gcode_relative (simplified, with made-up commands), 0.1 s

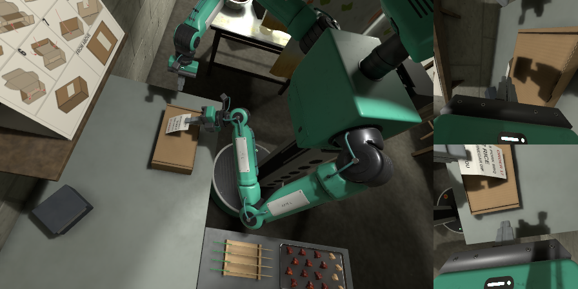R 565 -178 169, 4 25 -97, 99 -16 0, 0. L 528 -13 167, 86 -13 -50, -49 8 -87, 0. Base. Camera 594 409 876, -22 -41 -88, -97 4 23

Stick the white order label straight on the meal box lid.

T1 G91 G1 X1.2 Y8.0 Z-2.0
T2 G91 G1 X-0.1 Y0.0 Z-3.5 A0.0 B-0.2 C0.3 S0.3
